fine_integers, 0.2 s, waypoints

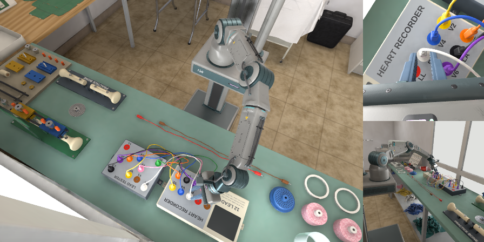R 759 200 98, 33 -43 -84, -78 -62 1, 22. Base. Camera 951 208 958, -46 -22 -86, -49 87 5
75895,20029,9823,25155,-12151,7378,2188,0,0,0

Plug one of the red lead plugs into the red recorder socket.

73951,21845,14129,25258,-12456,6855,2188,1,1,4
